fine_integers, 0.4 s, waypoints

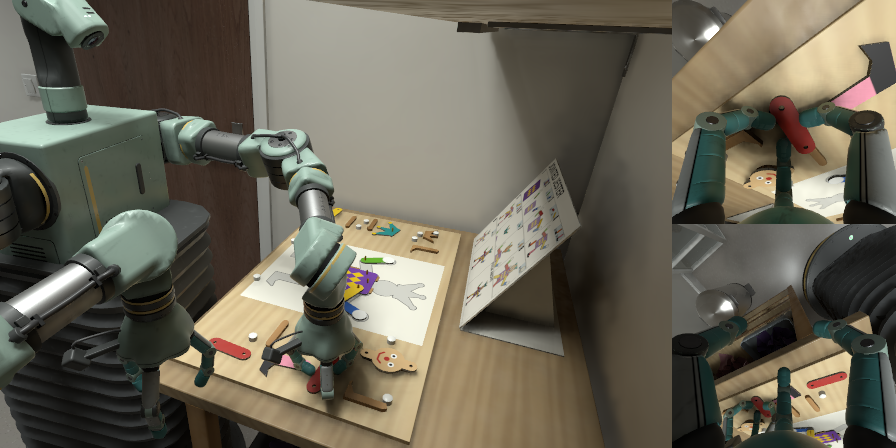R 331 -249 70, 0 1 -100, -37 93 0, 80, tips 0 -54 147, 39 22 146, -39 22 146. L 526 -114 14, 1 10 -99, -98 20 1, 30, tips 0 27 133, 16 -10 133, -21 -12 132. Base. Camera 639 -608 547, -19 88 -44, 97 23 4
33133,-24868,6961,-5846,30838,73,8026,0,-5441,14672,3898,2246,14602,-3898,2246,14603,52573,-11422,1444,-19351,23800,1073,3046,0,2650,13259,1626,-979,13315,-2079,-1238,13216,0,0,0

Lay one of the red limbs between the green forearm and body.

33131,-24864,6963,-5847,30839,53,4599,0,-3659,13875,2259,1319,13305,-2259,1319,13305,52559,-11422,1438,-19347,23802,1072,1257,0,2150,13059,1326,-779,13015,-1579,-938,13016,-6,3,2
